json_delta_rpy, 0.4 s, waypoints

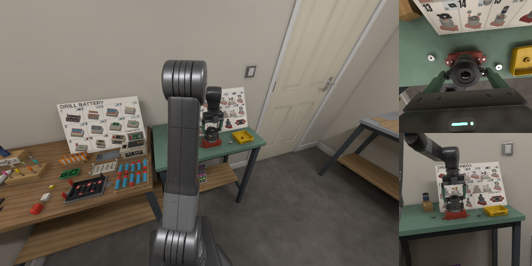R 535 -265 960, 0 0 -100, 5 -100 0, 96. Base. Camera -84 -23 1427, 78 -21 -59, -26 -97 0

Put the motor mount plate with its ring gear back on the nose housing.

{"arm": {"position": {"x": 0.2, "y": -0.1, "z": -6.4}, "rotation": {"roll": 0.0, "pitch": 0.1, "yaw": 0.1}, "grip": 0.78}, "base": {"forward": -0.3, "left": -0.1, "turn_left": 0.0}}
